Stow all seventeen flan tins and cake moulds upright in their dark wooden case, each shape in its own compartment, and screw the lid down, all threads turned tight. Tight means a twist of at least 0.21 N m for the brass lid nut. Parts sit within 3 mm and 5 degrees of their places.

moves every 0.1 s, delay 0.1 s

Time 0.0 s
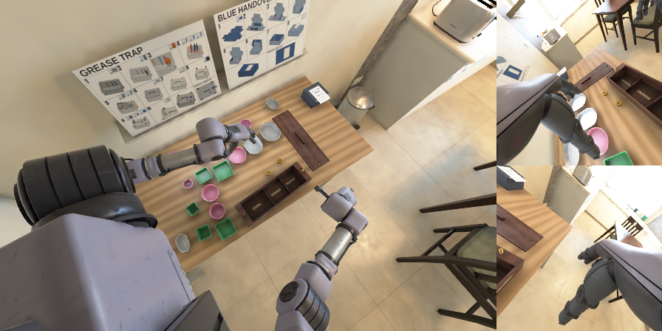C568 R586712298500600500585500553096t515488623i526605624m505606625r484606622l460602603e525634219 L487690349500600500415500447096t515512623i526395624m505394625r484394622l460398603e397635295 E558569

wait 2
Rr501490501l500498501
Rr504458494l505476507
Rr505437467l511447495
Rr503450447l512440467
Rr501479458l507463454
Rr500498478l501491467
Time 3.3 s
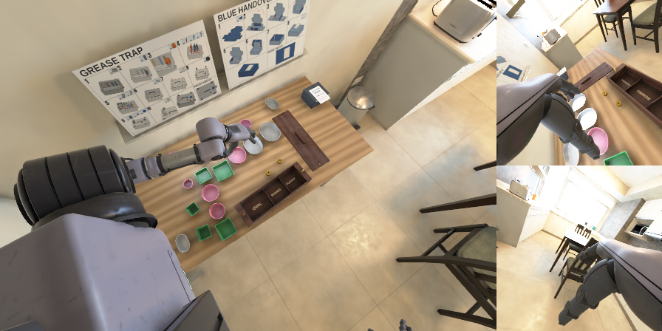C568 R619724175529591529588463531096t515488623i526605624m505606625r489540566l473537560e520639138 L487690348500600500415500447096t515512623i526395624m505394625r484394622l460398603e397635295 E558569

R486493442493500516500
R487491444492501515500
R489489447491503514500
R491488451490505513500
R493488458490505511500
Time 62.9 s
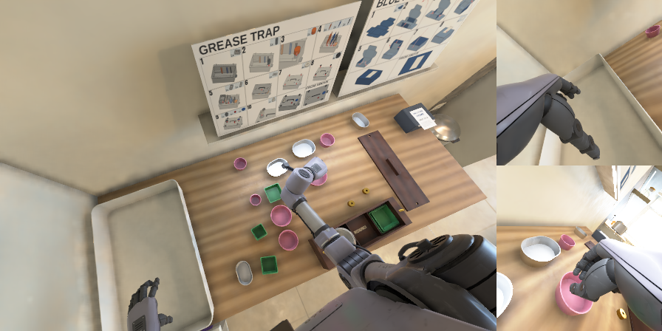C567 R567710337518597516573476564015t515532625i522562625m505562626r489541566l473537559e574650237 L433680215493599510552512415096t515512623i526395624m505394625r484394622l460398603e500624128 E469568

R474504548503496497500
R481503536
R487502525501498499500
R493501512
R498501504
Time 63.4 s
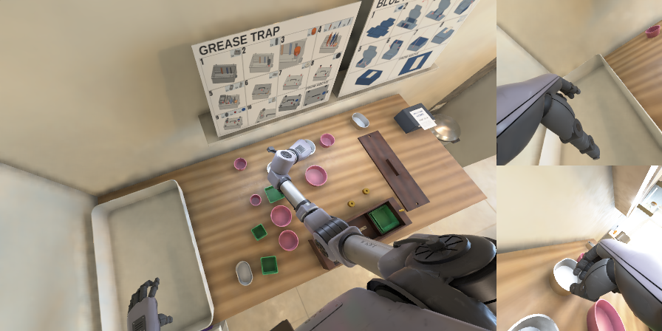C567 R556711357521596520568471567015t515532625i522562625m505562626r489540566l473537559e560649258 L433680215493599511552513415096t515512623i526395624m505394625r484394622l460398603e500624128 E469568

R500500502
hold
R500500500
hold
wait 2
R500507500
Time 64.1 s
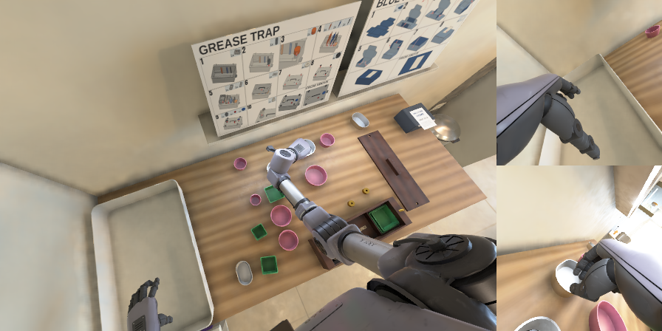C567 R556711358521596520568471567015t515532625i522562625m505562626r489540566l473537559e559649259 L433680215493599511552512415096t515512623i526395624m505394625r484394622l460398603e500624128 E469568

R500515499
R500520499
R501520500
R500517500
R500512500
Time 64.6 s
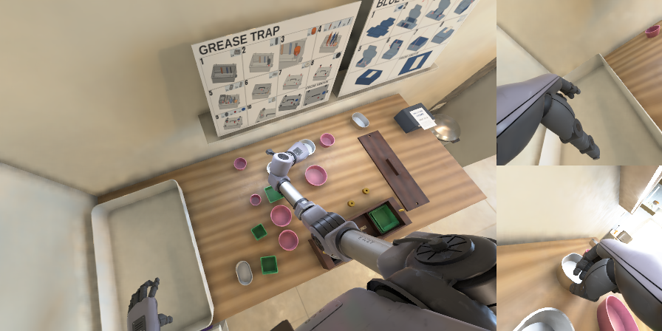C567 R556720358521596520568471567015t515532625i522562625m505562626r489541566l473537559e557648262 L433680215493599511552512415096t515512623i526395624m505394625r484394622l460398603e500624128 E469568

R500506500
R500502500
hold
hold
R500500500t500504500i500497500m500496500
Rt500506500i500495500m500494500
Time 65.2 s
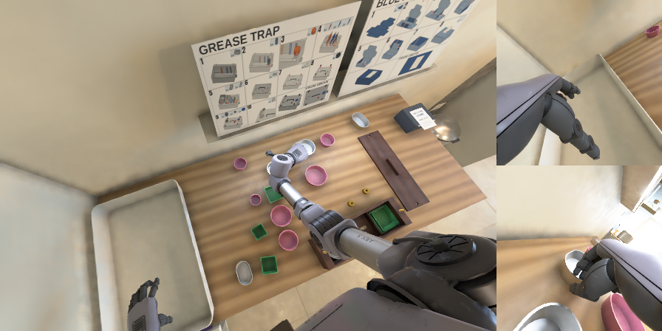C567 R556722358521596520568471567014t515533625i522561625m505561626r489540566l473537559e556647263 L433680215493599511552512415096t515512623i526395624m505394625r484394622l460398603e500624128 E469568

Rt500506500m500494500
Rt500506500i500495500m500494500
Rt500506500i500495500m500494499
Rt500501499i500495500m500499499
Rt501509497i500497499m500495497
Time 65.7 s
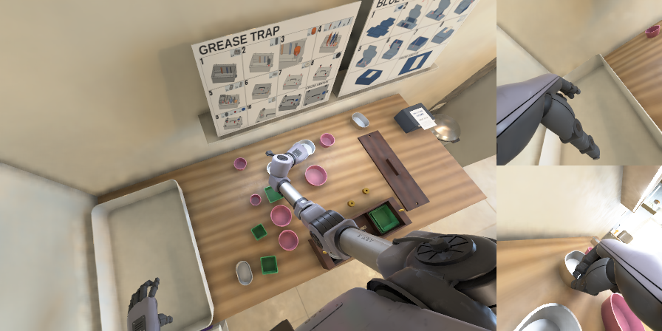C567 R556722358521596520568471567001t515539625i521555626m505555627r489540566l473537559e556647263 L433680215493599511552512415096t515512623i526395624m505394625r484394622l460398603e500624128 E469568

Rt503525489i499490495m500487493r500500498l500500498
Rt505538480i499483491m500481489r500500497
Rt506541476i498480490m500479488l500500497
Rt506539477r500500497
Rr500500497l500500498
R500496500500498500500l500500498
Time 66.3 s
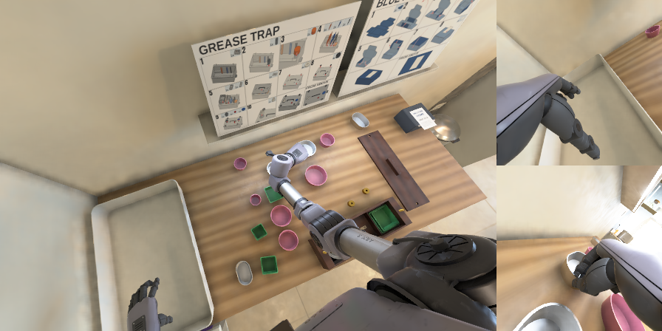C567 R556722358521596520568471567000t515542624i521554625m505553626r489541562l473537556e556647263 L433680215493599511552512415096t515512623i526395624m505394625r484394622l460398603e500624128 E469568

R500489500500494500500r500500497l500500498
R502483499500485500500
R503479497501474500500r500501497l500501498
R505477494501465499500
R507477491501461499500
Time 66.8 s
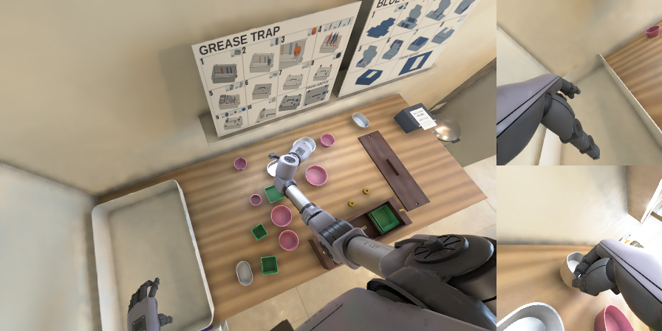C567 R556716357516596525552471580000t515542624i521554625m505553626r488541558l473538553e565650255 L433680215493599511552512415096t515512623i526395624m505394625r484394622l460398603e500624128 E469568

R508477488501457500500i498479489r500501499l500501499
R510478484501456500500
R511482483501460500500
R510486484501466501500r500501499l500501499
R510489485501470501500
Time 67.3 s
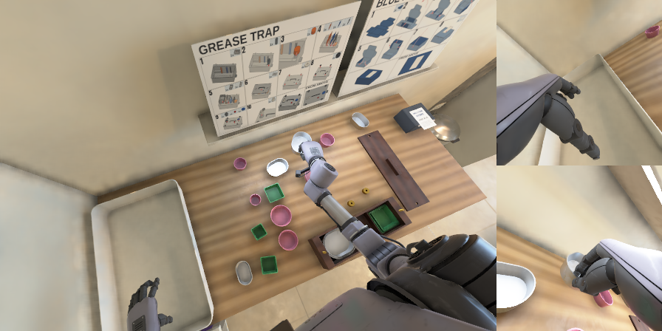C567 R560705351497595530485469594000t515542624i521554625m505553626r488542556l472539552e595644241 L433680215494599511552512415096t515512623i526395624m505394625r484394622l460398603e500624128 E469568

R509492485501473501500
R509495486501476500500
R508496487500478500500
R508496488500479500500
R507496489500481501500
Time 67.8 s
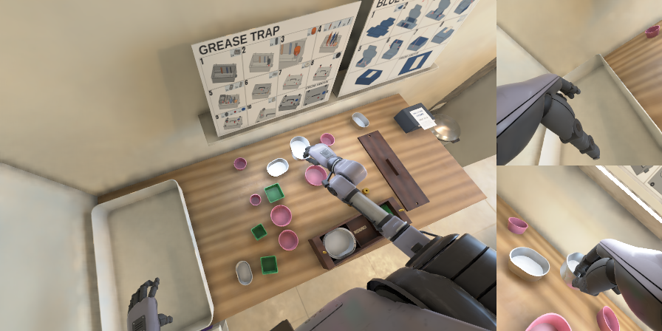C567 R564701342482595527441468574000t515542624i521554625m505553626r488543555l472540551e620629246 L433680215494599511552512415096t515512623i526395624m505394625r484394622l460398603e500624128 E469568

R507498489499483501500
R507499489499484500500
R507499490499484500500
R507499490499484500500
R508498487499480500500
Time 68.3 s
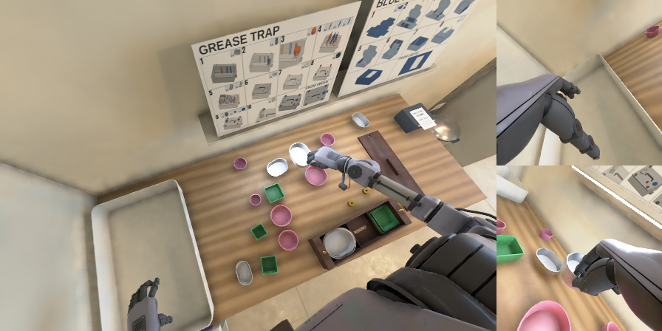C567 R568700336474595520421468553000t515542624i521554625m505553626r488543555l472540551e632613259 L433680215494599511552512415096t515512623i526395624m505394625r484394622l460398603e500624128 E469568

R511498482499473500500
R514497477500467501500
R517498473500464502500
R518499469499463502500
R520500466499463501500
